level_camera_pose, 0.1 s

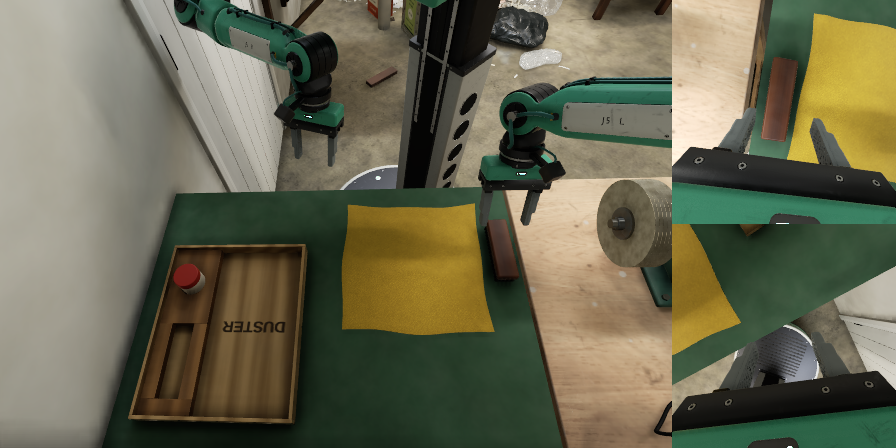R -92 626 547, -9 97 -23, -94 0 34, 65. L 272 643 385, -2 91 -41, -100 -1 3, 66. Base. Camera 732, -6 86 51, 100 7 0
R477656387491597477406500534065 L568661346498591459400499503066 B500500500

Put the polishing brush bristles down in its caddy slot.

L570661347499591459400500503066
